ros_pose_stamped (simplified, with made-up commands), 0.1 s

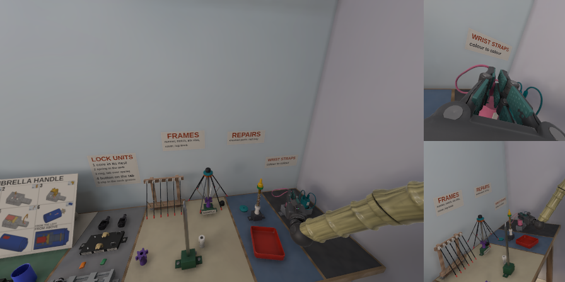R 933 -119 148, 99 10 9, 10 -100 -1, 10. Base. Camera 136 34 706, 87 36 -33, 38 -92 0
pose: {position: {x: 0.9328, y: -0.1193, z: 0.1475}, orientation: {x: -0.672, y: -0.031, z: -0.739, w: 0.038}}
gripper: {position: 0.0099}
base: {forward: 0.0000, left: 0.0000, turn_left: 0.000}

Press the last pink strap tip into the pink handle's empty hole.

pose: {position: {x: 0.9353, y: -0.1198, z: 0.1402}, orientation: {x: -0.672, y: -0.030, z: -0.739, w: 0.038}}
gripper: {position: 0.0002}
